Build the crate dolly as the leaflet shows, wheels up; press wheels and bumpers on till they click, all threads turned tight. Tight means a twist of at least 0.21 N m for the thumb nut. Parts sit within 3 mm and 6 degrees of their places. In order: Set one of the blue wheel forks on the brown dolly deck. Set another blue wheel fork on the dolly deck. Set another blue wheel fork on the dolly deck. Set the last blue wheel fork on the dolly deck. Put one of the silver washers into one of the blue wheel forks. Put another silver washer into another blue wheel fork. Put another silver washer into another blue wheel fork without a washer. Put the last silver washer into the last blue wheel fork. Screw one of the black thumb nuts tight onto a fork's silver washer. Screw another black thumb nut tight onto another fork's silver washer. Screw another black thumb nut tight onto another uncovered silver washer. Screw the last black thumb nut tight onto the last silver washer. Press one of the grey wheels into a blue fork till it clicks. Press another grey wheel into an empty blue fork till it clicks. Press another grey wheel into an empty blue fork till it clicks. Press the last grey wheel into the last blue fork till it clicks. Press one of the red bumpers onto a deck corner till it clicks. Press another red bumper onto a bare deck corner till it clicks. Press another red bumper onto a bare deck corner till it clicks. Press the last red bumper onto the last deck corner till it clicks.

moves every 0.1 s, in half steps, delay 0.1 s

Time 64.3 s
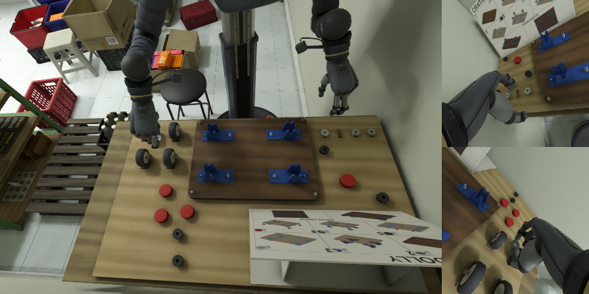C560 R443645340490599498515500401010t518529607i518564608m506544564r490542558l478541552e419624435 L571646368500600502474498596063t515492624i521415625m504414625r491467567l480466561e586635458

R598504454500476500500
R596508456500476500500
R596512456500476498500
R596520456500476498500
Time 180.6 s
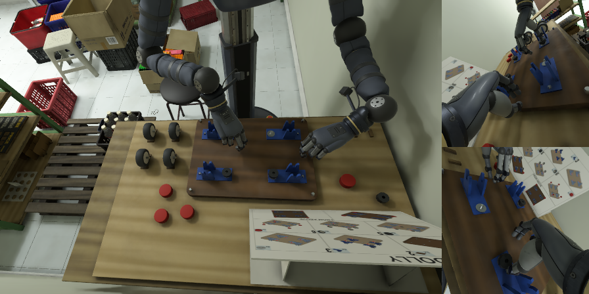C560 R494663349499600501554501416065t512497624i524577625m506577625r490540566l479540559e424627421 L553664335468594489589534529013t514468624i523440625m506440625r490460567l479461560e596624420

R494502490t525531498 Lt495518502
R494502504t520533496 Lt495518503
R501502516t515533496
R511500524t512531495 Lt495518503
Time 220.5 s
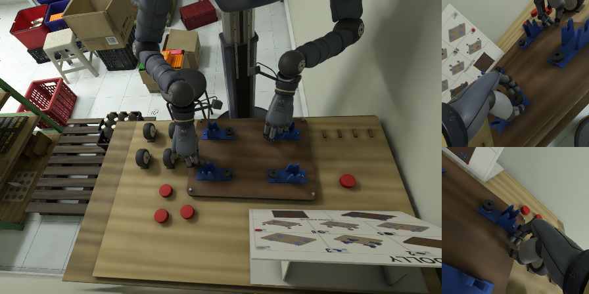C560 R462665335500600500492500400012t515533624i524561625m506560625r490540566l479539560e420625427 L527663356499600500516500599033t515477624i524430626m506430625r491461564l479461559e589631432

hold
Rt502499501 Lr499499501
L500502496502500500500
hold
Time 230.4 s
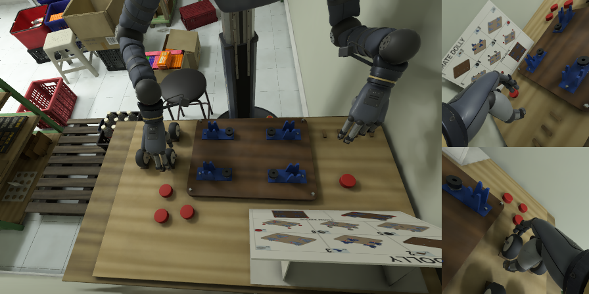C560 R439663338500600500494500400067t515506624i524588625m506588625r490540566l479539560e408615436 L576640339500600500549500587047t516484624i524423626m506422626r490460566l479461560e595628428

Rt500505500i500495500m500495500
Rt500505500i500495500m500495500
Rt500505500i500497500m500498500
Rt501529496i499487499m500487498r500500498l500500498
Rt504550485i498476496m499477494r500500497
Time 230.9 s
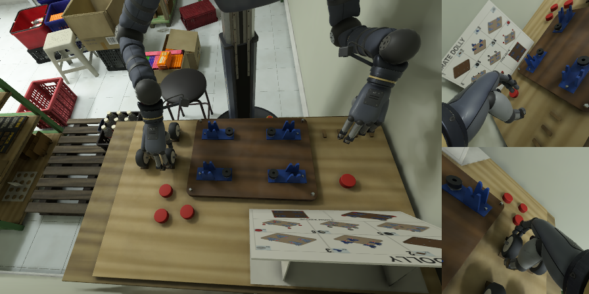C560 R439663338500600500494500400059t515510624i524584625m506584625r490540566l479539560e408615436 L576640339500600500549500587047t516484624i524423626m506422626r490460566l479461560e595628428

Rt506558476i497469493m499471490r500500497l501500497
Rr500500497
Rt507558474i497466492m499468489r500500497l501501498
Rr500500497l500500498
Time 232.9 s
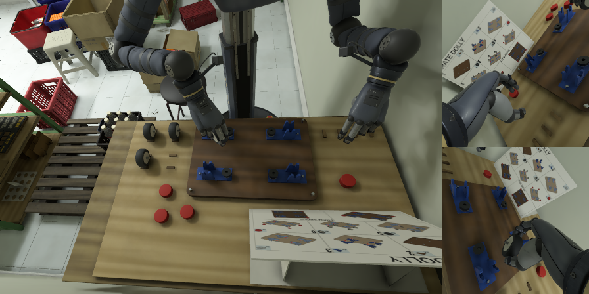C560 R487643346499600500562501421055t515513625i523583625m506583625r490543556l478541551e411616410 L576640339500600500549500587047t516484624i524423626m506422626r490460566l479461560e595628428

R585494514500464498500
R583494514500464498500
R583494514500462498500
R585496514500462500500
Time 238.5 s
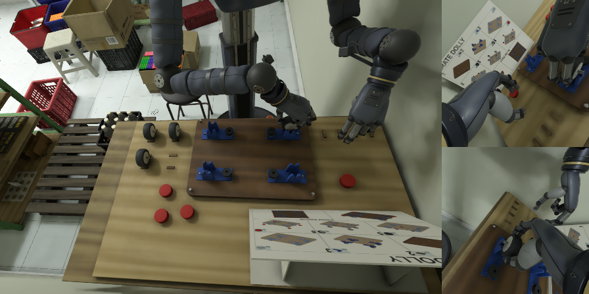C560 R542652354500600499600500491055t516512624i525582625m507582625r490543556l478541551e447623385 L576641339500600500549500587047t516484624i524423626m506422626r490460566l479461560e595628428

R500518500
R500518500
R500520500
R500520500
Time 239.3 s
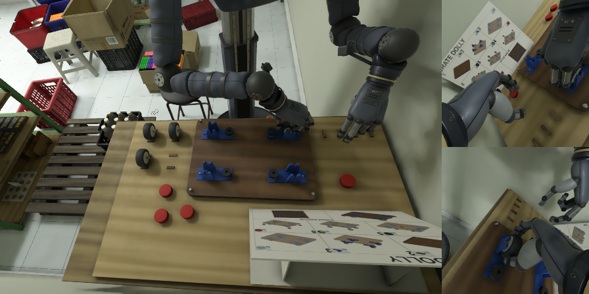C560 R542656354501600498600498491055t516511624i525581625m507581625r490543556l478541551e447623387 L575640339500600500549500587047t516484624i524423626m506422626r490460566l479461560e595628428

R498546500
R496542498
R496522498
R494504498
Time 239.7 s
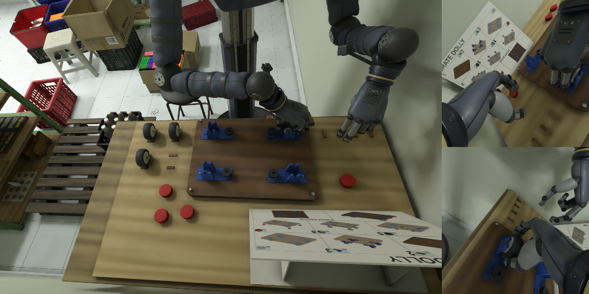C560 R542656355502600498600498490055t515509624i524580624m507580624r490543556l478541551e447624387 L575640340500600500549500587047t516484624i524423626m506422626r490460566l479461560e595628429

R496498498
R496494498
R496494498
R498494498
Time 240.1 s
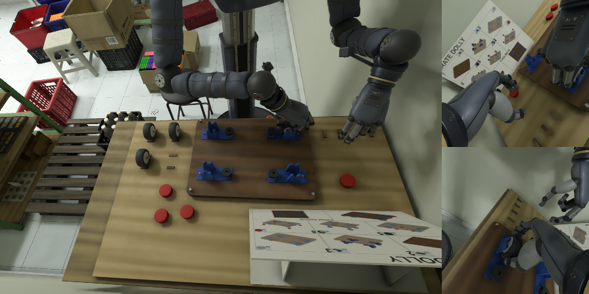C560 R542656355500600499600500491055t515510624i524580625m507581625r490543556l478541551e447624386 L576641339500600500549500587047t516484624i524423626m506422626r490460566l479461560e595628428

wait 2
Rt502534493i499484498m499485496
R498492498t500501500i500499500m500499500
Rt500498500i500501500m500501500
R498490498t500498500i500502500m500502500
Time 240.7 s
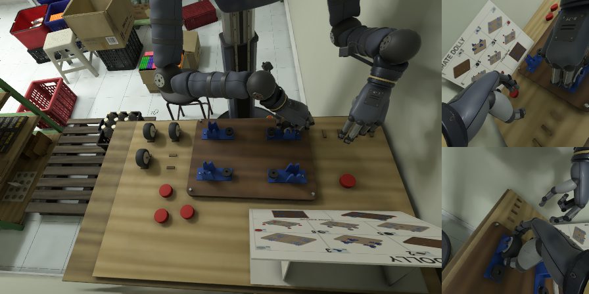C560 R542655354500600499600500491060t515508624i524583625m507583625r490543556l478541551e447623386 L576640339500600500549500587047t516484624i524423626m506422626r490460566l479461560e595628428

Rt500497500i500503500m500503500
R498492500t500492499i500507500m500507500r500499502l500499501
R500474500t500488499i500515500m500515500r501497503l501497503
R498454500t500492500i500510500m500511500r500498506l501498505
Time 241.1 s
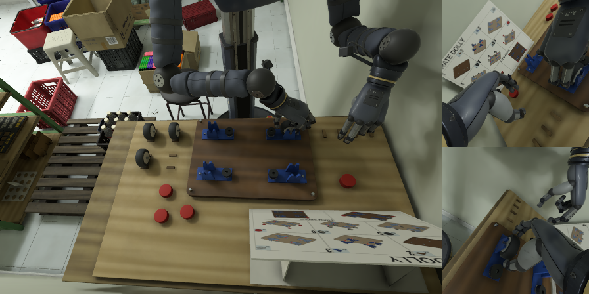C560 R542650354500600499600500491081t515498624i524594625m507594625r490541558l478539553e447623385 L576640339500600500549500587047t516484624i524423626m506422626r490460566l479461560e595628428

R480450503500508500500t500498501i500503500m500504500r500499504l501499503
R456458506500520500500m500498500l500500502
R434474509500528500500t500502500r500500502l500501503
R422488509502532500500t500502500l500500504
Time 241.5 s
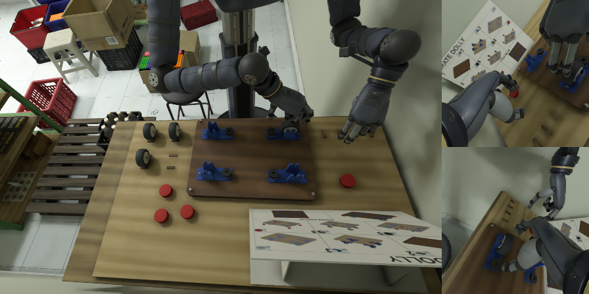C560 R533643355500600498597499478081t515498624i524594625m507594625r490540562l478539556e440622387 L576641339500600500549500587047t516484624i524423626m506422626r490460566l479461560e595628428

R418496510502536500500r500500502l500500503
R420500509500536502500r500500502l501500501e438500555
R422500509500534502500r500500502l501500501e440496557
R420500509500534500500r500500502
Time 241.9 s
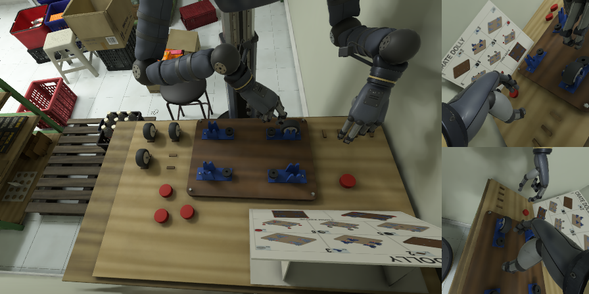C560 R513642357500600499586499449080t515500624i524594625m507594625r490540565l479539560e425621398 L576640339500600500549500587047t516484624i524423626m506422626r490460566l479461560e595628428

R418500508500536500500
R418502508500536502500
R420504509500534502500
R420504509500534500500
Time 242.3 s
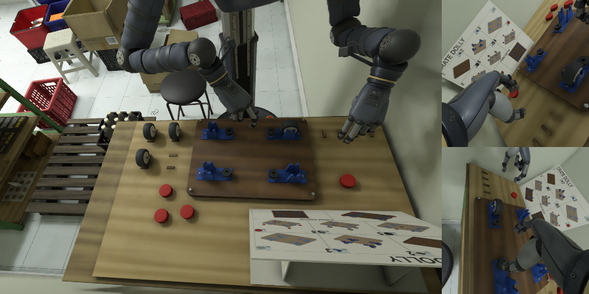C560 R495642359500600499569499428080t515500624i524594625m507594625r490540566l479539560e411616411 L576641339500600500549500587047t516484624i524423626m506422626r490460566l479461560e595628428

R420502509500536500500
R420504509502536502500
R420506509500536502500
R420506507500536500500
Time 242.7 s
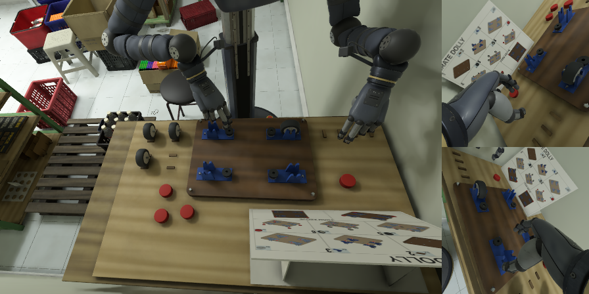C560 R477643361500600500547500412080t515500624i524594625m507594625r490540566l479539560e400608425 L576641339500600500549500587047t516484624i524423626m506422626r490460566l479461560e595628428

R420506509500534500500e475466571
R420508509500534502500
R420510509500536502500
R420512509500536500500
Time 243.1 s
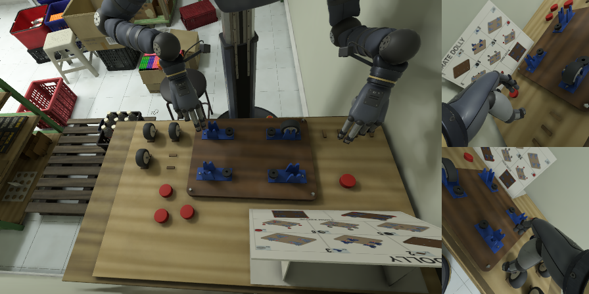C560 R459645363500600500522500402080t515500624i524594625m507594625r490540566l479539560e396601441 L576640339500600500549500587047t516484624i524423626m506422626r490460566l479461560e595628428

R420516509500536500500
R420520509500534502500
R432526507500530502500
R448530504500524500500
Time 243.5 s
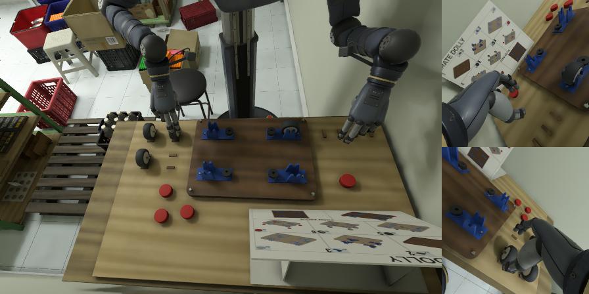C560 R443650365500600500497500400080t515500624i524594625m507594625r490540566l479539560e399598456 L576640339500600500549500587047t516484624i524423626m506422626r490460566l479461560e595628428

R470520503
R490508502500504502500
hold
hold
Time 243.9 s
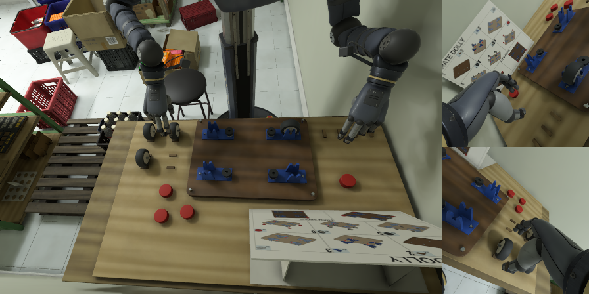C560 R441652365500600500493500400080t515500624i524594625m507594625r490540566l479539560e400599459 L576640339500600500549500587047t516484624i524423626m506422626r490460566l479461560e595628428

hold
hold
R502500500
R502500498
hold
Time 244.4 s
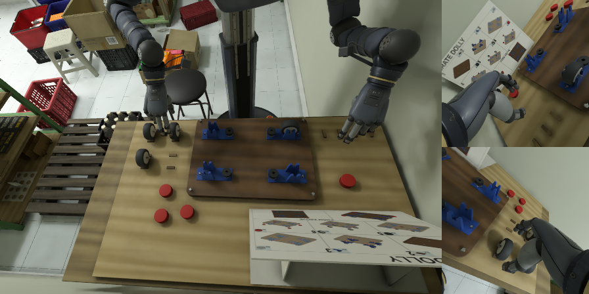C560 R441652365500600500494500400080t515500624i524594625m507594625r490540566l479539560e401599459 L576640339500600500549500587047t516484624i524423626m506422626r490460566l479461560e595628428

hold
hold
R500516502
R500534502502498500500
R498540500
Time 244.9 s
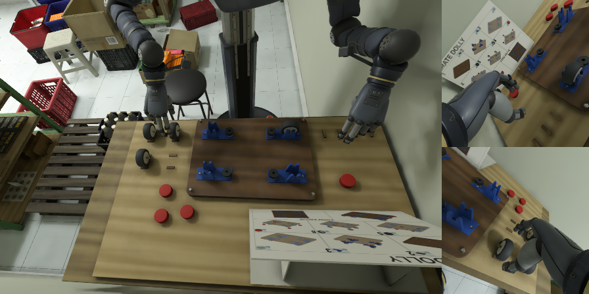C560 R441654365500600500494500400080t515500624i524594625m507594625r490540566l479539560e401600459 L576640339500600500549500587047t516484624i524423626m506422626r490460566l479461560e595628428

R500538500
R500528500
R500520500
R500512500
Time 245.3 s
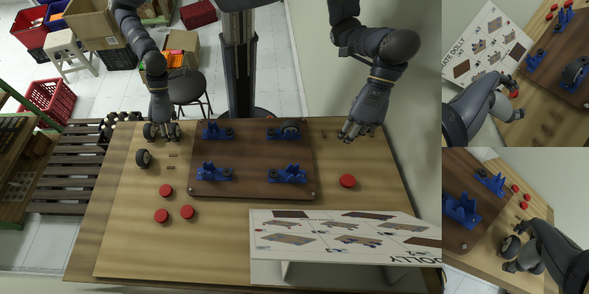C560 R441662365500600501495501400080t515500624i524594625m507594625r490540566l479539560e403602459 L576640339500600500549500587047t516484624i524423626m506422626r490460566l479461560e595628428

R500506500
R500502500
hold
hold
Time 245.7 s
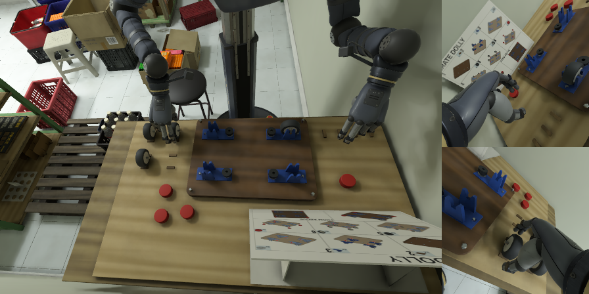C560 R441663365500600501494501400080t515500624i524594625m507594625r490540566l479539560e404603459 L576640339500600500549500587047t516484624i524423626m506422626r490460566l479461560e595628428

Rt500504500i500496500m499496500
Rt500505500i500495500m499495500
Rt500505500i500495500m500495500
Rt500505500i500495500m500495500
Rt500505500i500495500m500495500
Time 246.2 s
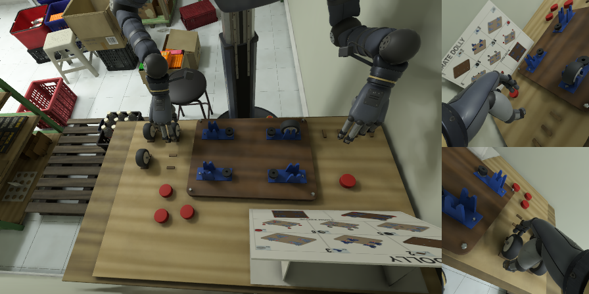C560 R441663365500600501494501400068t515505624i524588625m506588625r490540566l479539560e404603459 L576640339500600500549500587047t516484624i524423626m506422626r490460566l479461560e595628428

Rt500505500i500495500m500495500
Rt500504500i500495500m500495500
Rt499500500i500495500m500495500
Rt500510500i499495500m500496499l500500499
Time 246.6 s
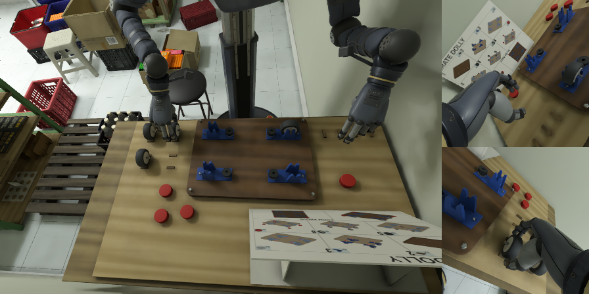C560 R441663365500600501494501400060t515508624i524583625m506583625r490540566l479539560e404603459 L576641339500600500549500587047t516484624i524423626m506422626r490460566l479461560e595628428

Rt502535494i498485499m500485497r500500498l500500498
Rt505555481i498475495m499476492r500500497l501500497
Rt506558476i498470493m499472490r500500497
Rt507558475i498467492m499469490r500500497l501501497
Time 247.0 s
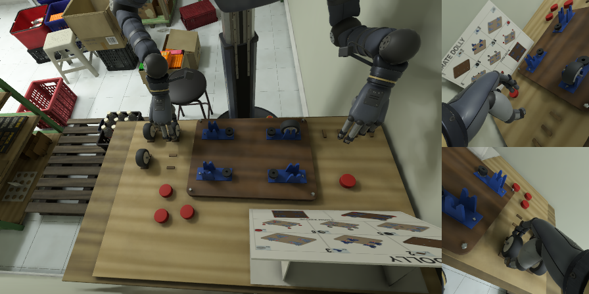C560 R441663365500600501494501400055t515512625i524582625m506583625r490540563l479539557e404603459 L576640339500600500549500587047t516484624i524423626m506422626r490460566l479461560e595628428

Rr500500497
Rr500500497l500500498
Rr500500497l500500498
hold
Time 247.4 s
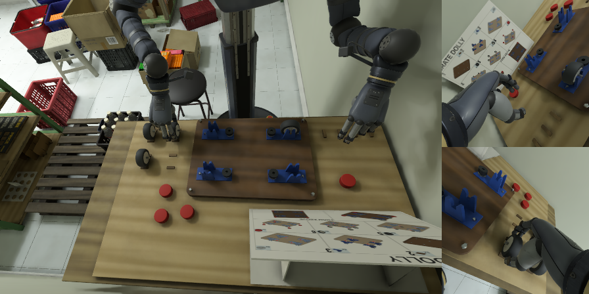C560 R441663365500600501495501400055t515512625i525582625m506582625r490540560l479540554e404603459 L576640339500600500549500587047t516484624i524423626m506422626r490460566l479461560e595628428

R500496500r500501498l500501498
R500474500e488486497
R504448498e478478491
R524434489500490500500t506558474r500501498l500501498e473484469
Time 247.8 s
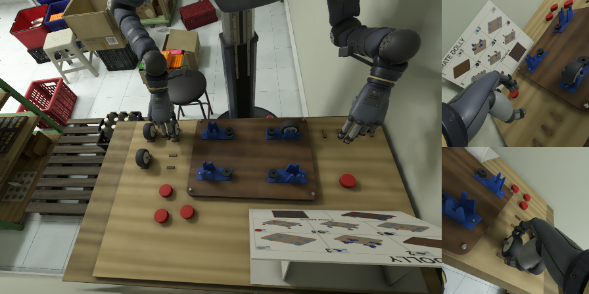C560 R441657365500600501494501400055t515512625i525582626m506582625r490541558l479541552e401600458 L576640339500600500549500587047t516484624i524423626m506422626r490460566l479461560e595628428

R547438478500478500500e470494443
R563454465500470500500e470504419
R572470461500468500500m499469489r499502499e478510407
R576480461500466500500
